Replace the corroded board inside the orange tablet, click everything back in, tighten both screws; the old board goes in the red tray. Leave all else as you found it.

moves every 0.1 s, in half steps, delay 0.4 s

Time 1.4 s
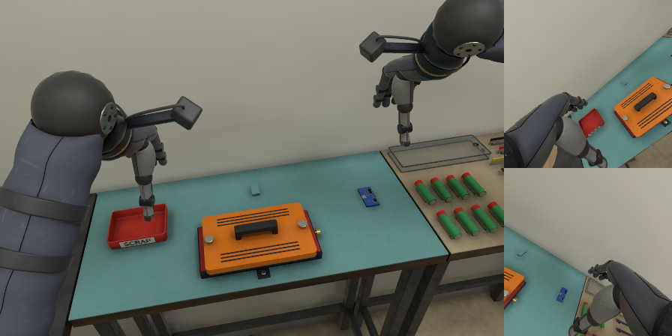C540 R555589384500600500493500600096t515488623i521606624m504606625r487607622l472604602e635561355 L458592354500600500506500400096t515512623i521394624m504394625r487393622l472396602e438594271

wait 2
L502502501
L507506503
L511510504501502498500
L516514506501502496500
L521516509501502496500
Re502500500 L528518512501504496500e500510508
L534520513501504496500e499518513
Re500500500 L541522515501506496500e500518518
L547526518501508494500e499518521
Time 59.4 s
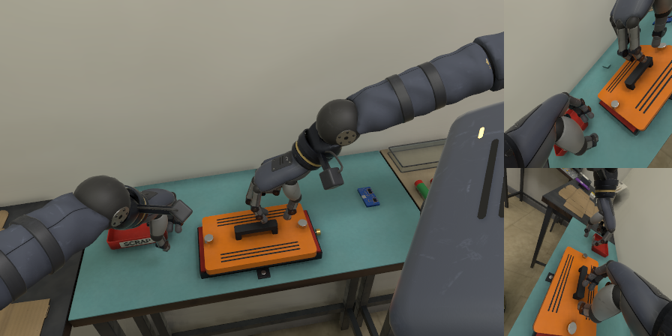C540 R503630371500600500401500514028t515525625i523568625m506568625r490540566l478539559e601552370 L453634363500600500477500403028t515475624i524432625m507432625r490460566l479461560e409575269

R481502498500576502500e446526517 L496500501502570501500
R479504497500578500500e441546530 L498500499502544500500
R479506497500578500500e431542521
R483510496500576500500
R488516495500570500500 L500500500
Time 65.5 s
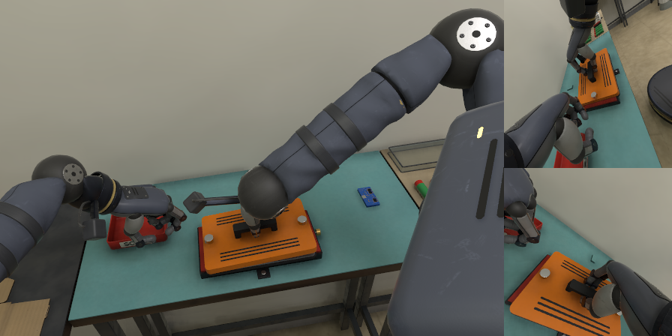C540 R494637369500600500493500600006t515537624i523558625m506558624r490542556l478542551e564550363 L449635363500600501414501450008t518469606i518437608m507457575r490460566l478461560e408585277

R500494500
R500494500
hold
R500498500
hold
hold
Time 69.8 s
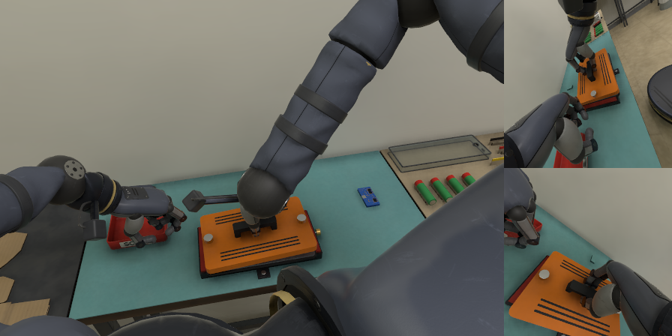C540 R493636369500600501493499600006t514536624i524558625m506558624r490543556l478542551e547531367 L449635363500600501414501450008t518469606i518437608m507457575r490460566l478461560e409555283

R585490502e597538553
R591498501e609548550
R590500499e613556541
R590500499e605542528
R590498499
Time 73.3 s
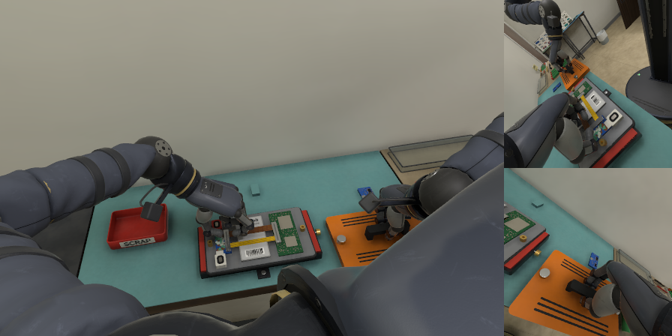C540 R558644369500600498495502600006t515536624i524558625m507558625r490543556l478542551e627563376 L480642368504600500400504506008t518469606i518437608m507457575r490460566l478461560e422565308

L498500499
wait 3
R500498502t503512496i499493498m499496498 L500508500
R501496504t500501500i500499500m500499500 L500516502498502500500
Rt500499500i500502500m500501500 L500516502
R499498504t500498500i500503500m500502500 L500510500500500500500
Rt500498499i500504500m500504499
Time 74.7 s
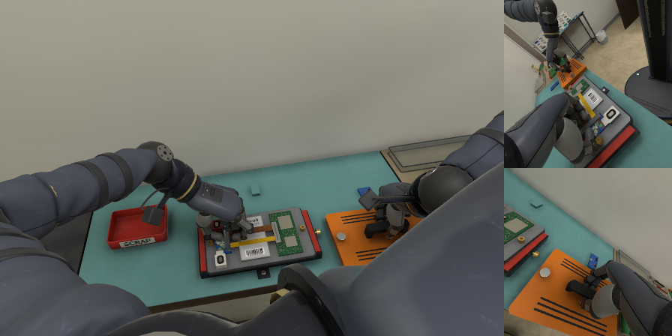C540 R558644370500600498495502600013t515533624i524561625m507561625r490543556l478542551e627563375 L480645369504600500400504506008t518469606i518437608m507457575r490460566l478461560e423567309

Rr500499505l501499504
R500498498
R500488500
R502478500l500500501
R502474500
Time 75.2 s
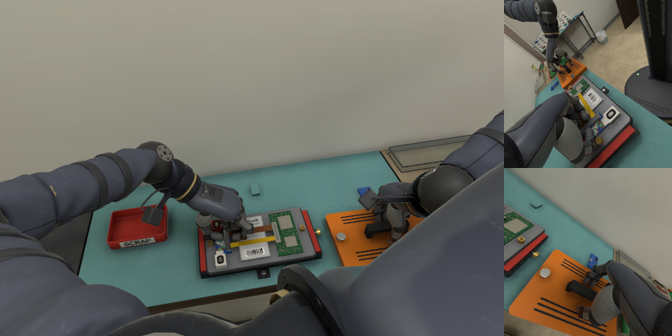C540 R558644370500600498495502600041t515519624i524574625m507576625r490541561l479539556e627563375 L480645368504600500400504506008t517469606i518437608m507457575r490460566l478461560e423567309

R500474498e502482501
R500474500e502480501
R500472498
R499470496
R501470496
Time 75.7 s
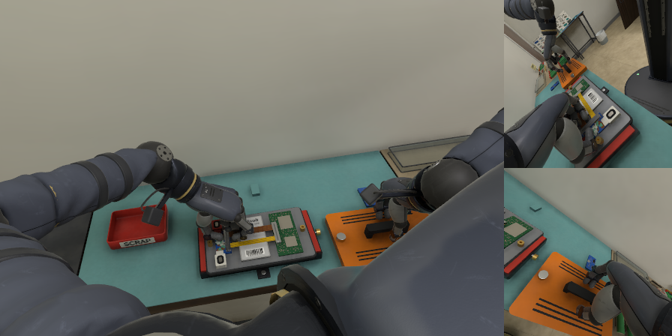C540 R558640370499600498496502600041t515519625i524575626m507575625r490540566l479539560e628561375 L480645368504600500400504506007t517469606i518437608m507457575r490460566l478461560e423567309

R501480496
hold
hold
hold
Ri499501500m500499500
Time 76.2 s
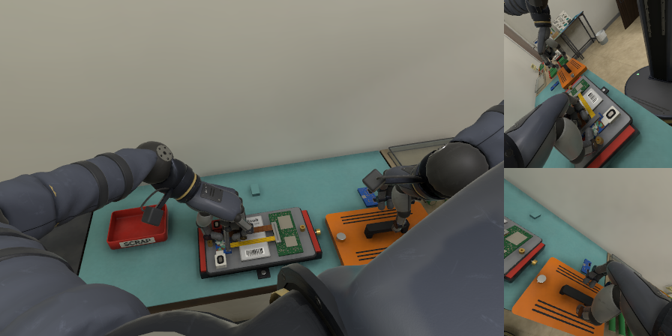C540 R558632370500600498495502600041t515519625i524574626m507575625r490540566l479539560e630557375 L480645368504600500400504506007t517469606i518437608m507457575r490460566l478461560e423567309

Rt500493501i498509501m499491497
Rt500482501i495520501m498478480
Rt500474499i493524499m499472461
Rt501477497i494521496m501481456
Ri496511497m501493473
hold
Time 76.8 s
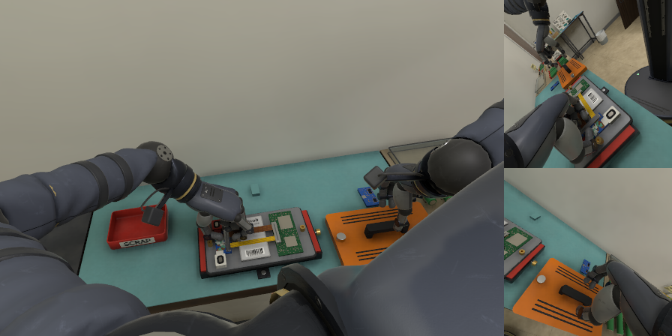C540 R558631369500600498495502600044t515515625i523581627m506568623r490540566l479539560e630556375 L480645368504600500400504506007t517469606i518437608m507457575r490460566l478461560e423567309

Rm500500497
Rt500499500
hold
Rt500511501i500496501 Lt500495500i500505500
Rt500516501i500489502 L500502500
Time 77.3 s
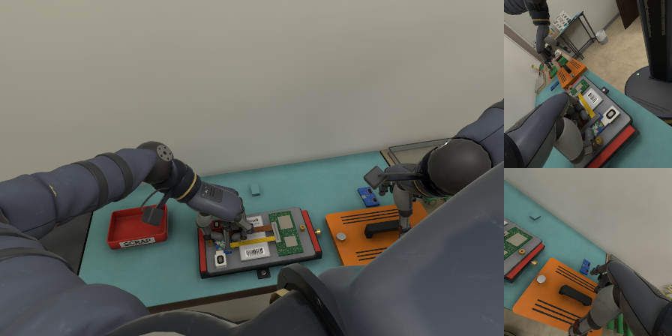C540 R558631369500600498495502600071t515488623i515606624m506544576r490540566l479539560e630556375 L480645368504600500400504506007t517469606i518437608m507457575r490460566l478461560e423567309

Rt500515497i500488501 Li500505500
Rt500512491i500487495 Lt500501500i501505500
Rt501513483i500489490 Lt500504500i501505500
Rt501510486i501488483 Lt500502500i500501500
Rt500511491i501490487 Lt500498499i500501498m500500499r500500499l500500499
Rt500510497i501490493 Lt500496499i500502498m500500497r500500497l501500497
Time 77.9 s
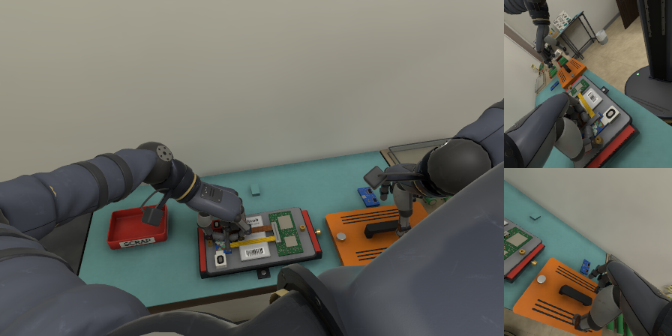C540 R558631369500600498495502600051t515503623i515595626m506544575r490540566l479539560e630556375 L480645368504600500400504506001t517465606i518441608m507457575r490460566l478461560e423567309

Rt501512499i501490498
Ri501488500 Lt500497499i500503499m500500497r500500497l501500497
Ri501495500 Lm500500497r500500497
Rt500502500i500495500 Li501504499m500500497r500500497l500500498
Rt499494500i500499499 Lm500500497l500499498
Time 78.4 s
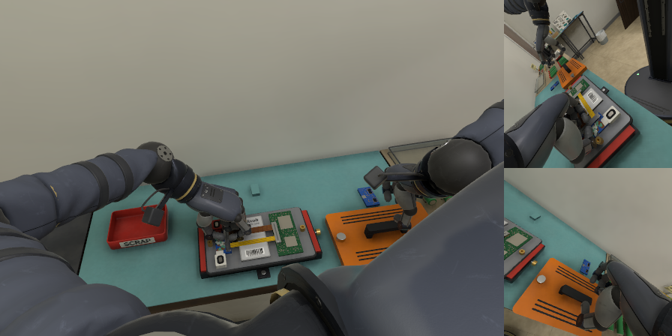C540 R558631369500600498495502600021t517523606i516573608m506544575r490540566l479539560e630556375 L480645368504600500400504506000t517466606i519444607m507456573r490460564l479461558e423567309

Rt500497499i501495498m500500498r500500499l500500498 Lm500500497r500499498
Rt500502500i500498500m501500500r500500501l500501500 Lt500497499l500499499
Rt501503501i500499501m500500501r500500501l500500501
Rt500502501m500500501l500500501 Lm500499499r499499499
Rt500501499i500498499m500500499r500500499
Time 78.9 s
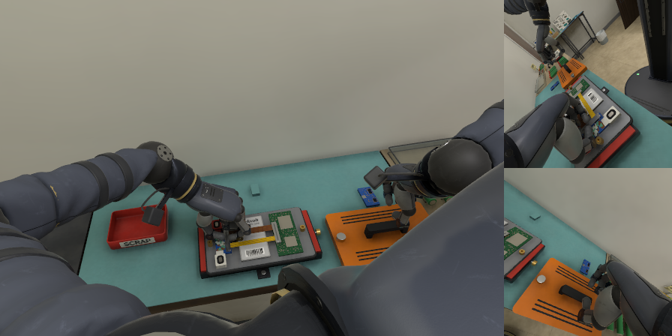C540 R558631369500600498495502600012t517527606i518565607m506544574r490540566l479539560e630556375 L480645369504600500400504506000t517465606i519445607m507456568r490460560l479460554e423567309

R496500501500496500500t500501500i500499500m499500500r500500499
R485502499502482500500t500501500i500501500m500500501
R473504500502470500500i500501500m500500501
R463504501502464500500r500500501e489490507
R457506502500462500500e481486509
R451506503500462502500e478486509
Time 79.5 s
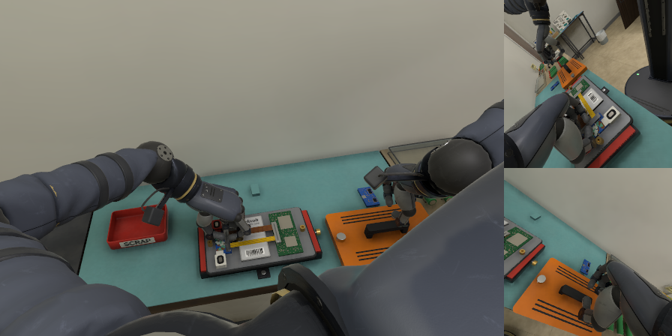C540 R558631369500600498494502600008t517530606i518562607m506543573r490540566l478539560e630556375 L480645369504600500400504506000t517465606i519445607m507455566r490459559l479459554e423567309

R449506502500462502500e481494509 L500500498
R449506502502462501500e478494509 L500492498
R451508501502462501500 L500486500
R451506501500464502500 L500482500t501496499i500503499r500499499
R451506501500464502500 L500484500
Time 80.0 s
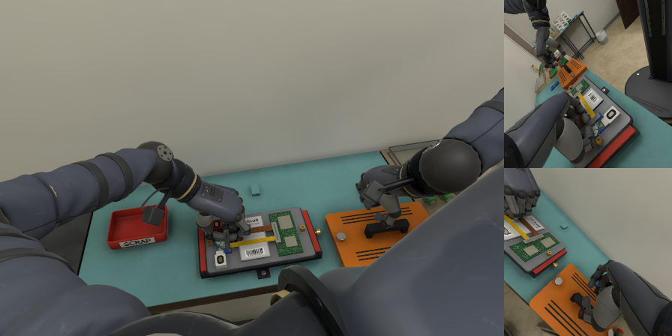C540 R550633370500600499467501594007t517531606i518563607m506543574r490540566l478539560e626554377 L480645369504600500400504506000t517465606i519445607m507455566r490459559l479459554e423567309

R451506501500462502500 L500486500
R451508501500462502500e466484512 L500488500l500500499
R451508501500462502500e465484510 L500488500t500498499r500500501l501500500
R449506502502464501500e463484511 L493488497m500501501
R449506502500464502500 L467490489500496502500m500501502l500500501
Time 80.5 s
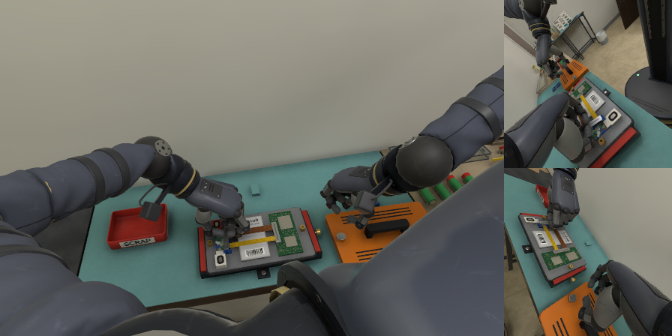C540 R535635370500600501434499575007t517531606i518563607m506543574r490540566l478539560e619552380 L480642368504600500400504506000t518464606i519446608m507455566r490458558l479459553e423565308

R451506501500462502500 L439494477500490502500r500501501e470482460
R451506501500462502500 L414498469499488504500
R449508502500462502500 L401500466499488504500
R449508502500464502500 L397502465499488504500
R453508503500464502500 L397506465501488504500e472490441
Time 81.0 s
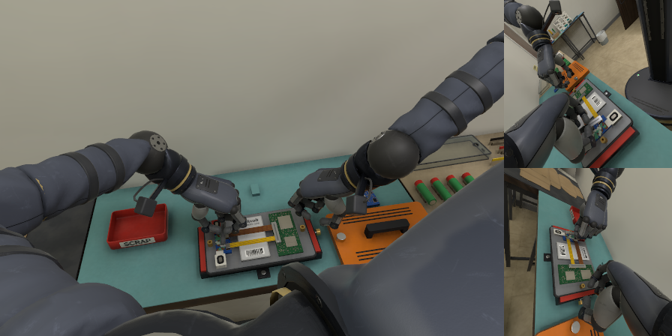C540 R521637371499600501412498548007t517531606i518563607m506543574r490540566l478539560e609548382 L477639368503600500400503505000t517464606i519446608m507456567r490458559l479459554e421563306

R459508501500462502500 L399516466499488504500
R467510502500462502500 L409528470499488504500
R480512501500464502500 L435548478499488504500
R490514500500468500500 L462556486499492504500
R498508500500480500500 L486542495500496502500
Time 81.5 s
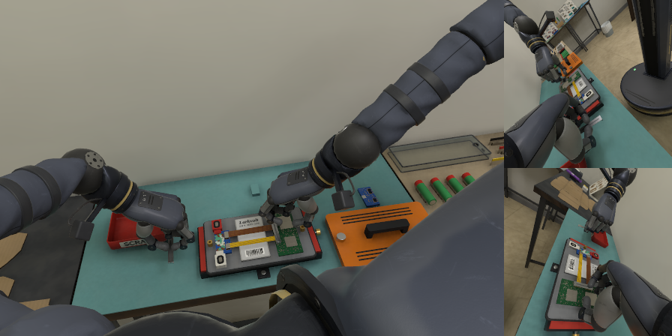C540 R508639371497600501401497515007t517531606i518563607m506543574r490540566l478539560e594542383 L451640359500600500400500494000t517464606i519446608m507456568r490459560l478459554e412560290

L498522500
L502510500
L502506500
R500500500
hold
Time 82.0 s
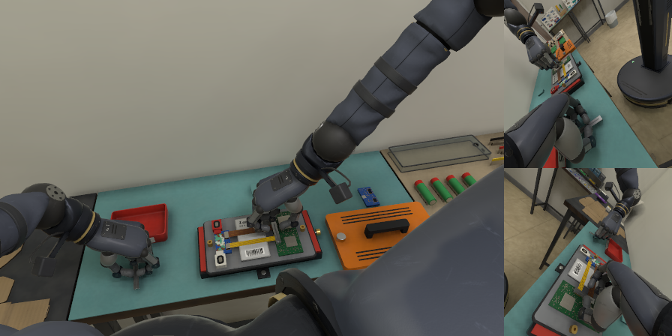C540 R503642371496600500401497485007t517531606i518563607m506543574r490540566l478539560e580535381 L436650353497600500401497485000t517464606i519446608m507456568r490459560l478459554e411564285

Lt501497499m500499499r500499500
Lr500499499l501500499
Lt501496498m500499498r500499498
hold
R500502500 Lt501497499
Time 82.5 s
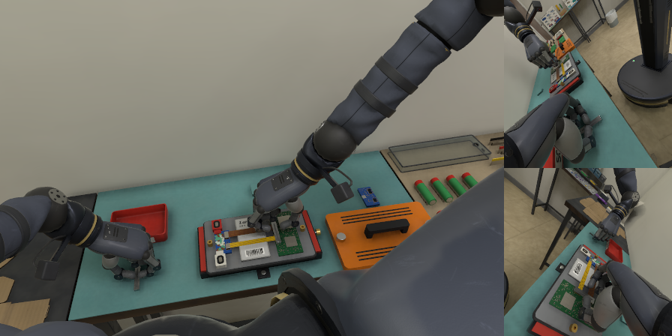C540 R503642371496600500401496485007t517531606i518563607m506543574r490540566l478539560e580535381 L436652353497600500401497485000t517464606i519446608m507456568r490459560l478459554e411565285

R498510500498500500500 Lt500499500i500501500m500500501r500500501
R499516502 Lt500501500i500499500l500500501
R500514502 Lt500503500i500498500
R500510500 Lt500504501i499496500
Lt500505501i499495500
R500502500 Lt500502500i499495500m500501501r500500501
Li499496500m500501503r500502503l500500502
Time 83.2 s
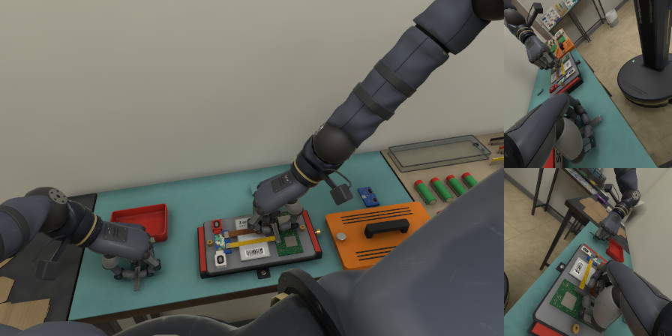C540 R503643371496600499401496485007t517531606i518563607m506543574r490540566l478539560e580537381 L436652353497600500401497485000t517464606i519446608m507455566r490458559l479459553e411565285

Lm500501505r500502503
Lm499500505r500502503
Lm499500504r500500502l500500502
Lr500500502
Lm500500502r500500502l500500502
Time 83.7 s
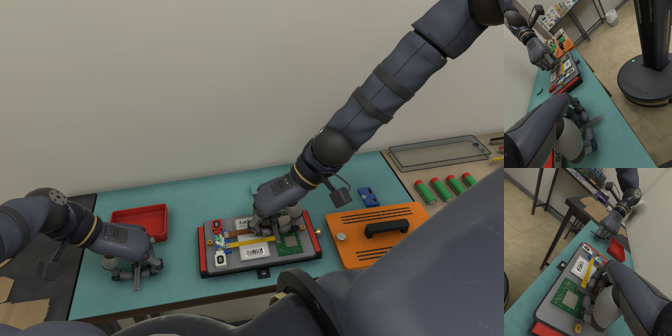C540 R503645371496600499401496485007t517531606i518563607m506543574r490540566l478539560e580538382 L436652353497600500401497485006t517469606i518439607m507456568r490459561l478459554e411565285

Rt500505500i500496501 L500496500t500505501i499495500r500500502
L500482500t500506501e498484499
Ri500495500 L500472500t500505500l501501502
Rt500497500i501494500 L502480500i500498500
Ri501494500 Ll500501501
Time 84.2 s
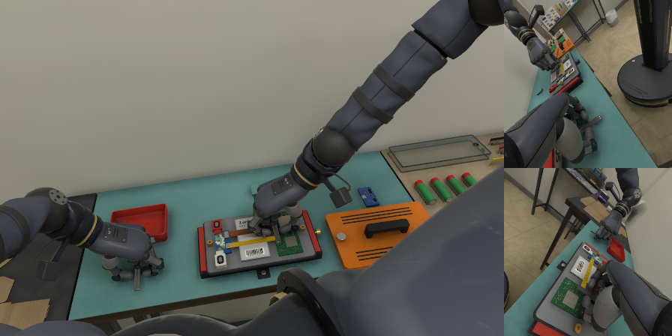C540 R503645371496600499401496485007t517531606i518563607m506543574r490540566l478539560e580538382 L436652353497600500401497485007t517469606i518437608m506457574r490460565l478460558e411565285

Rt500497500i501495500
Rt500501499i500499498r500500499
Rt500504498i500498497m500500497r500500497l501500498 Ll501500500
Ri500498498l501500497
Rm500500497r500500497
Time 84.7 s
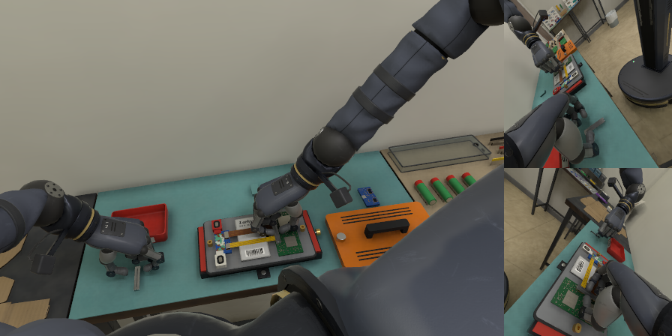C540 R503645371496600499401496485003t517532607i519556609m506543574r490540566l478539560e580538382 L436648353497600500401497485015t517475606i517432608m506457574r490460566l478461560e410563284

Ri500497499m500500497r500500497l500500497
Rm500500497r500500497
Rm500500497l500501498
Rm500500497r500501498
hold
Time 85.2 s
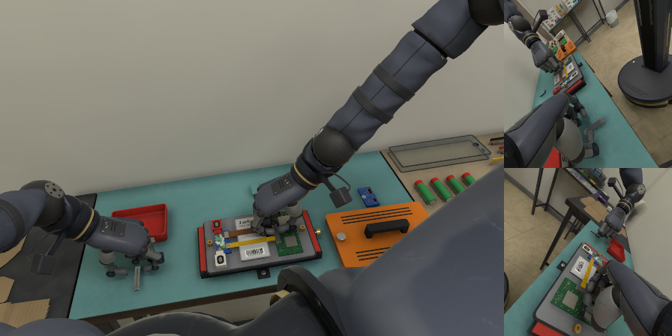C540 R503645371496600499401496485000t517535605i519555607m506544571r490540563l479539557e580538382 L436648353497600500401497485015t517475606i517432608m506457574r490460566l479461560e410563284

hold
R500498500 L504492499
R500492500 L521470501
R502486500 L542450502
R502482500t500502500m500501500r499501499l500501499 L569456504500500498500
R500484500 L590476505e504488516
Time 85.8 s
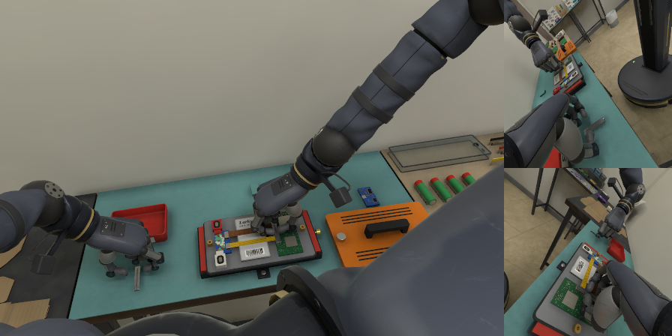C540 R503645371496600499401496485000t517535605i519555607m506544567r490541560l479540554e580538382 L436648353497600500401497485015t517475606i517432608m506457574r490460566l479461560e410563284

R500486500 L598492507500500498500e509494529
R500488502 L598498507e512498534
R500488502t501503499i501497499 L600500507501500498500e512498534
R505488503 L594502504e515502538
R524490513 L568512502501500498500e513508530
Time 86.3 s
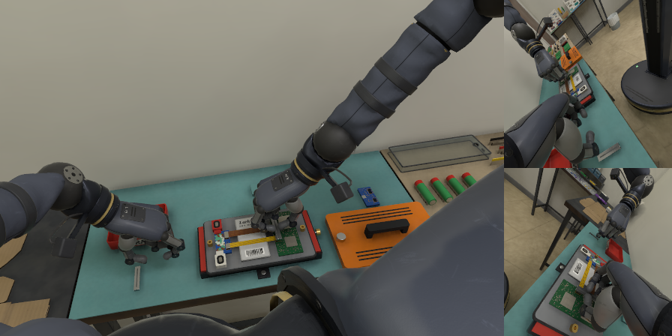C540 R503642371496600499401496485000t517535606i519554607m506544566r490542559l478541554e580535381 L447640354498600500401498485015t517475606i517432608m506457574r490460566l479461560e410559285

R542492529501500498500 L544522502
R547498534e535490502 L523520501500500498500
R544500531499498496500e542500504
R544502529499500496500e542506504
R544502531501500496500e546508503
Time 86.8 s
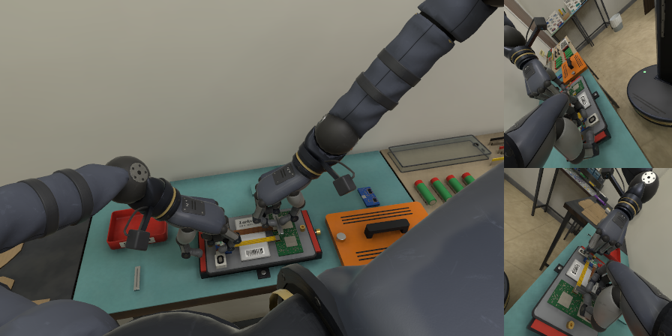C540 R504639372496600499401496485000t518535606i519554608m506544566r490542559l478541553e581531381 L473640356499600500401499485015t517475606i517432608m506457574r490460566l479461560e413559294

R556502538e560510502
R574504550501500496500e570514500
R581516555501500496500
R578528553501500496500
R556544538501500496500
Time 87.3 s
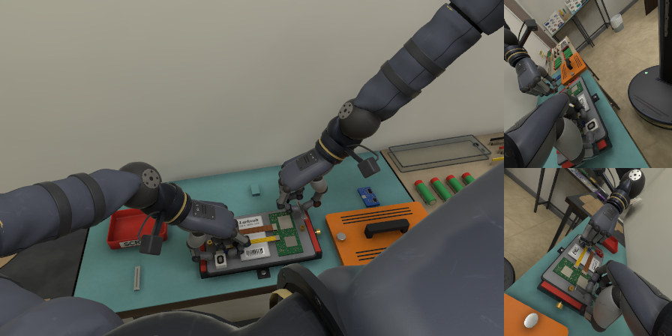C540 R517639381499600500401499485000t518535606i520554608m506544566r490542559l478541553e592531382 L477643356500600500401500485015t517475606i517432608m506457574r490460566l479461560e414561296

R530554522501500496500
R512544507
R503524503
R500510502 L500500500
R500506498
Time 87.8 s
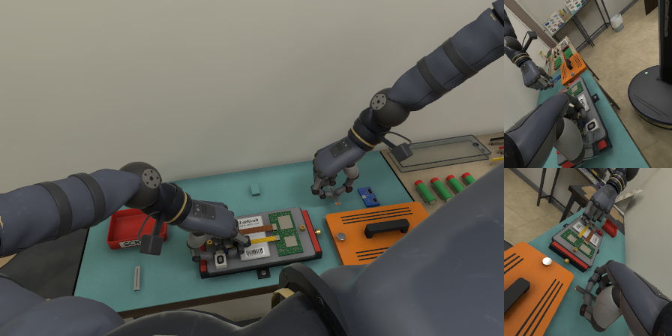C540 R536645394502600501401502485000t518535606i520554608m506544566r490542559l478541553e608538382 L477643356500600500401500485015t517475606i517432608m506457574r490460566l479461560e414561296

hold
hold
Ri500498499 L500508500
R500502500t500501500i500499500 L500516500
Rt500499500i500501500 L500516500
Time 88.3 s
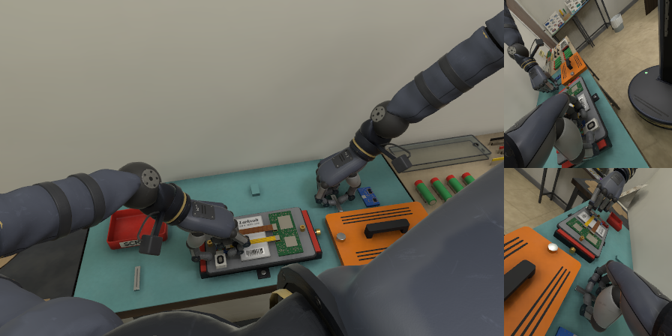C540 R537652395503600501401503485000t518535606i520554608m506544566r490542559l478541553e608543382 L477643356500600500401500485015t517475606i517432608m506457574r490460566l479461560e414561296

Rt500498500i500502500 L500510500
Rt500496500i500504500
R500500500t500495502i500505500
Rt500497500i499506500m500499503r500500502l500499502
Rt500501500m500499505l500499504
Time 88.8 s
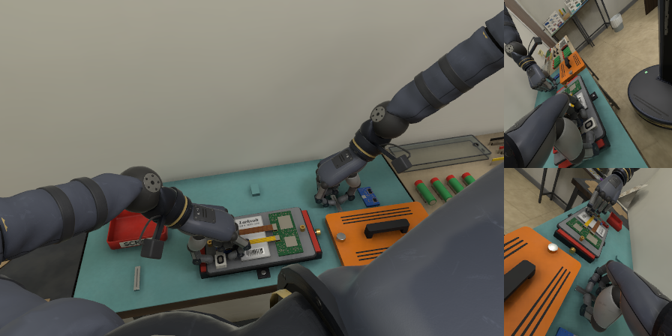C540 R537652395503600501401503485000t517535606i519554608m506544566r490542559l478541553e608543382 L477645356500600500401500485015t517475606i517432608m506457574r490460566l479461560e415562296

Ri499503500m500500505l500500503
Rt500501500m500500504r500500502l500500502
Rm500500503l500500502
Rr500500502
Rr500500502l501500501 Lt500496500i500504500
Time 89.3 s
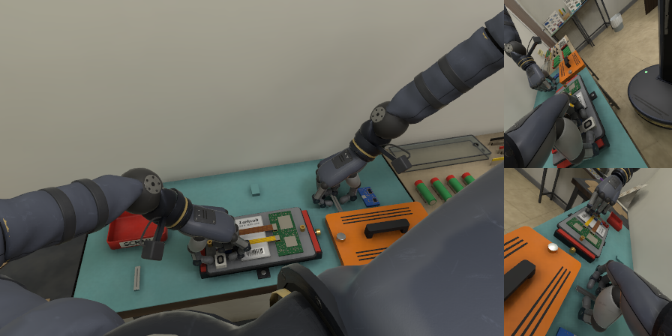C540 R537652395503600501401503485007t517530606i519561608m506543569r490542560l478540555e608543382 L477646356500600500401500485015t517475606i517432608m506457574r490460566l479461560e415562296

Rr500500502 L500502500t500495500i500505500
Rl501499501 Li500505500
Rr500499501 Li500505500
Rr500499501 Lt500503500i501505500
Li501505500
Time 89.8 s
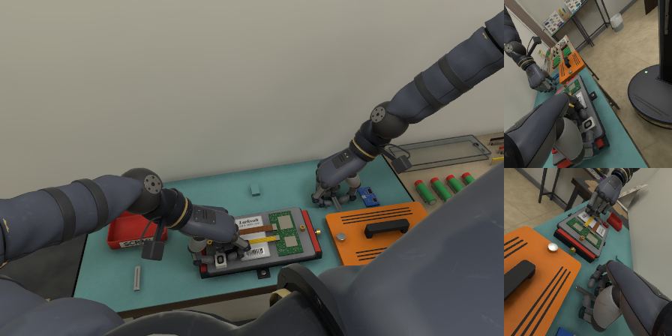C540 R537652395503600501401503485006t517532606i518563608m506543574r490542564l478540559e608543382 L477646356500600500401500485013t517473606i517434608m506457574r490460566l479461560e415562296

Rr500499501 Lt501496498i501504497m500500499r500500499l500500499
Lt501489496i502509495m500500497r500500497l500500497
Lt501485494i502512492
Lm500500497r500500497l501500497
Lt502486494i503515492m500500497r500500497
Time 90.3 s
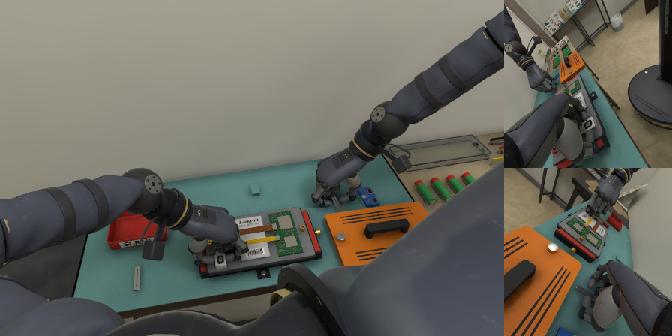C540 R537652395503600501401503485006t517531606i518563608m506543574r490541565l479539560e608543382 L477646356500600500401500485010t517473606i518439608m506457574r490460566l479461560e415563296

Lt502486494m500500497r500500497l501500498
Lm500500497r500500497l500500498
hold
L501500494t499486493m500500497r500499497l500500498
L501494494
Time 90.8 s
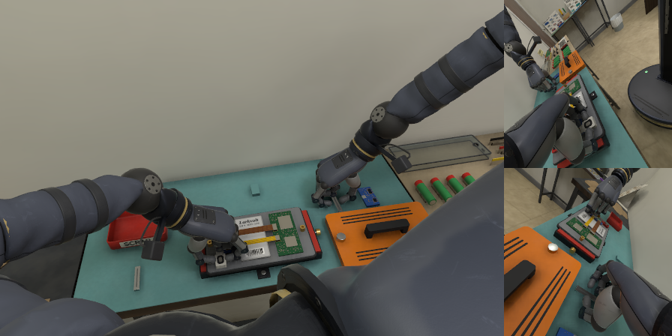C540 R537652395503600501401503485006t517531606i518563608m506543574r490540566l479539560e608543382 L477646357500600500401500485006t518469606i521439608m506457569r491460561l479461556e415562296

L501486494i498516490m500500497l500499498
L501482496
L502482500t503487493i500515490m500499498r499499499
L500486500
L500486500i503516490m500499499r499499499l500499499
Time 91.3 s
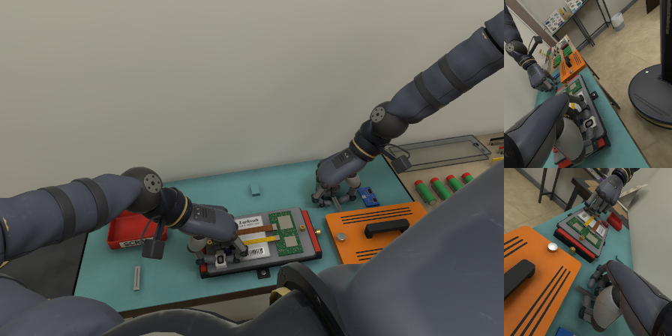C540 R537652396503600501401503485006t517531606i518563608m506543574r490540566l479539560e608543382 L477645357500600500401500484006t518469607i523439609m506456565r491460558l479460553e415562296

L500488500
L498488500500496500500
L489490498500472500500r500498500e490482482
L477492497500448500500e481472463
L462496497500432500500e479468454
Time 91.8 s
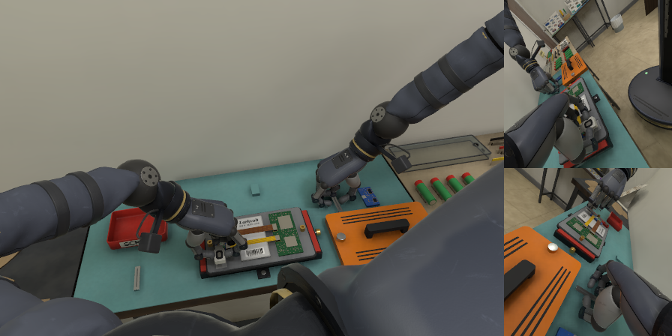C540 R537652395503600501401503485006t517531606i518563608m506543574r490540566l479539560e608543382 L477641356500600500401500485006t518469606i523439609m506455563r490459556l478459551e414560295

L455498494500426498500e480470449
L455500494501428498500e483488446
L458500496500432500500t503486492e483516438
L458506496500430500500e487550429
L454516497500426500500e493560434
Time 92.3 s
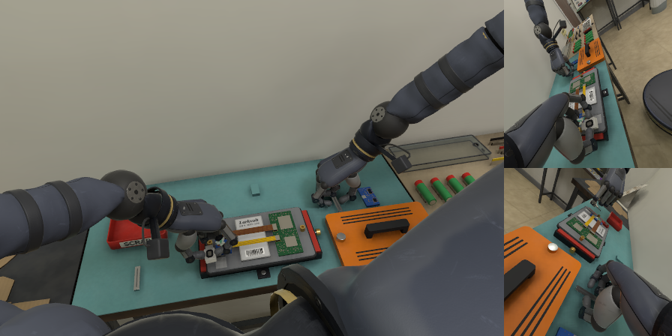C540 R537652395503600501401503485006t517531606i518563608m506543574r490540566l479539560e608543382 L471639356500600500415500448006t518469607i526440609m506455563r490457556l478459551e411555289

L454524497500422500500t504486491i495516489e502554456
L463532499500422502500
L475536500500430502500
L490538500500440502500t504486492i499516490
L496530501500460500500
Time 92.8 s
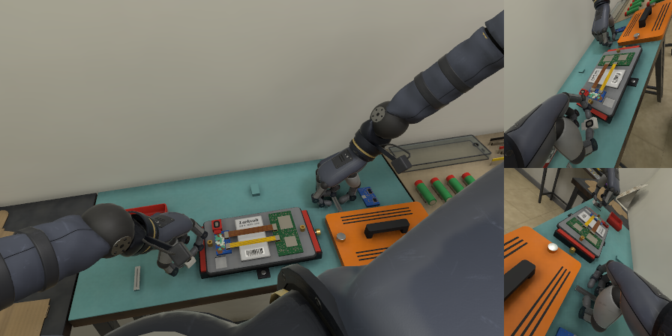C540 R537652395503600501401503485006t517531606i518563608m506543574r490540566l479539560e608543382 L459642354501600500464500407006t518469607i526440609m506455563r490457556l478459551e407561272

L500520500i501515491
L500510500500496502500
L502506500
L502504500i497516489
hold
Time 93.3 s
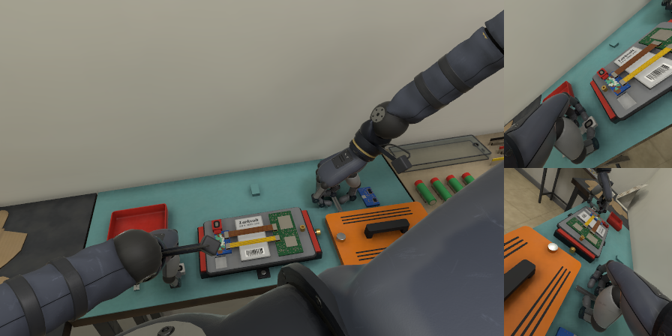C540 R537652395503600501401503485006t517531606i518563608m506543574r490540566l479539560e608543382 L455650354501600500515500401007t521469607i518439609m506455563r490457556l478459551e410573270

hold
Lt502487493i501515491
Lt501488494i502513493
Lt500494497i501506497
Lt499500500i501500500
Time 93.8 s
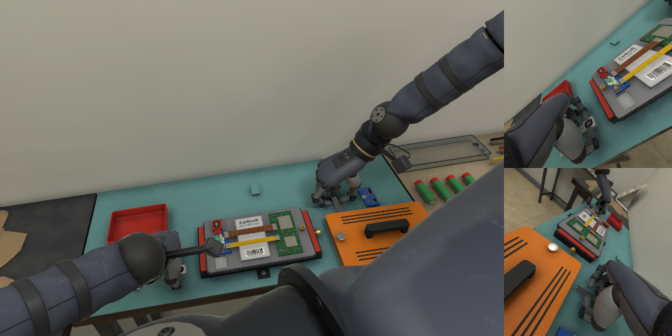C540 R537652395503600501401503485006t517531606i518563608m506543574r490540566l479539560e608543382 L455651354500600501515501401007t520469606i520439609m506455563r490457556l478459551e410574271

Lt500502500i501498500
Lt500504500i500497500
Lt500505501i500496499
Lt499505500i499494499m500501504r500501502l500501502
Lt497502500m500502507r500502506l501502505
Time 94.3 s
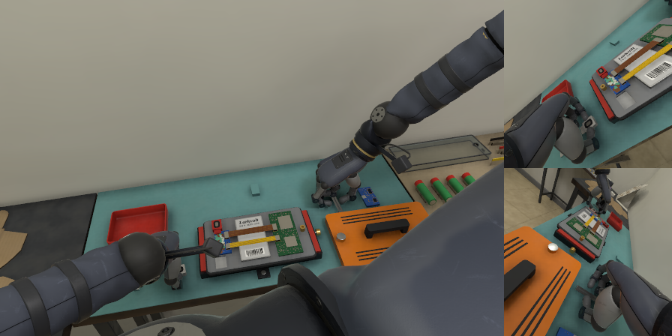C540 R537652395503600501401503485006t517531606i518563608m506543574r490540566l479539560e608543382 L455651354500600500515500401008t521469607i518438609m506455563r490457556l478459551e410574271

Li499498500m500502507r500501503l500501504
Lm500500506r500503504
Lm500499505r500502504l500500502
hold
Lt499500500
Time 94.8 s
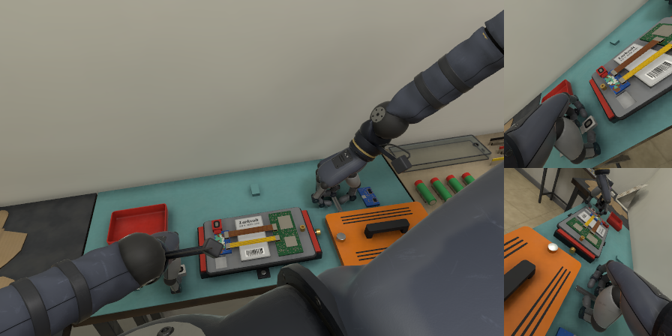C540 R537652395503600501401503485006t517531606i518563608m506543574r490540566l479539560e608543382 L455651354500600500515500401016t519475607i518431608m506457568r490458560l479460554e410574271

Lr500499502l500500502
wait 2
R500484500t500498500i499502500 L500484500i500501500l501500501
R498466499 L500468500500504500500
R492442494 L500462502500530500500
R480426484499500502500 L499464504500556500500l500501501
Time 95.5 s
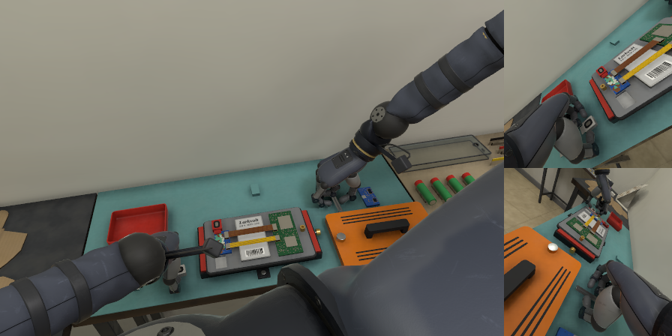C540 R537652395503600501401503485006t517531606i518563608m506543574r490540566l479539560e608543382 L455651354500600500515500401016t517475607i517431608m506456574r490460566l478460558e410574271

R456432471e486448493 L498464511500568500500e488444503
R436450458500500502500 L499462521500570498500e491436521
R434474456500500502500 L497468531500564498500e496444534
R442492462499500502500 L496476536500558500500e504468544
R456500471 L497484538500556500500
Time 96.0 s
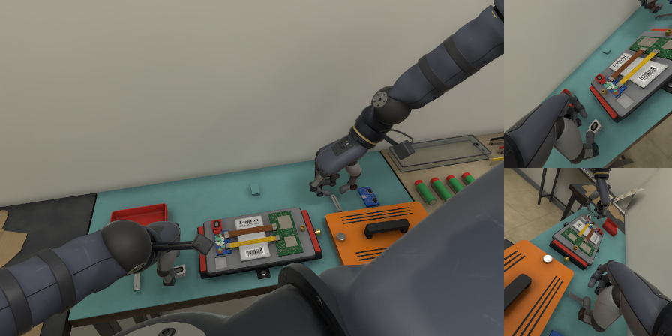C540 R535641394502600501401502485009t517530606i518564608m506544574r490540566l479539560e608534381 L455644355500600500495500400015t517475607i517432608m506456574r490460566l479461559e408568269

R480502484 L499490539500558500500
L501496541500560500500
R502500501500500502500 L503498538500564500500
R500500502 L501498537502568500500
L501500529501572498500
